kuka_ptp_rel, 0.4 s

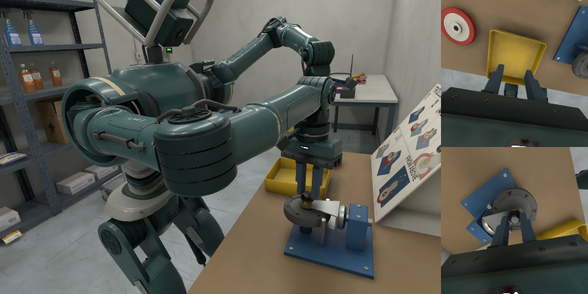R joints 93 23 -88 100 -86 93 6, 428 -46 115, 0 -1 -100, -95 32 0, 22. L joints 134 42 -126 113 -62 76 -123, 403 187 174, -1 1 -100, 0 -100 -1, 40. Torso joints 375. Base. Camera 500 -570 419, -44 83 -35, 89 44 -7

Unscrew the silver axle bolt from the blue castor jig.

R: PTP_REL {A1 2.23, A2 0.14, A3 -1.67, A4 -0.22, A5 2.21, A6 -1.53, A7 49.55}
L: PTP_REL {A1 0.58, A2 0.03, A3 0.39, A4 -0.36, A5 0.68, A6 0.81, A7 -0.29}
SET_torso({t1 -6.2})
